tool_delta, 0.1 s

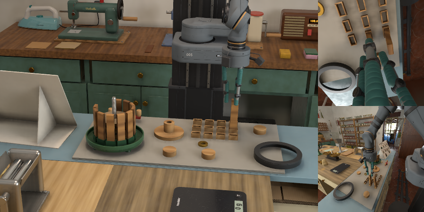R 279 749 1806, 0 100 0, -38 0 93, 32. Camera 894, 0 40 92, 100 -1 0

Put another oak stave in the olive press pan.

R501501515500500499477
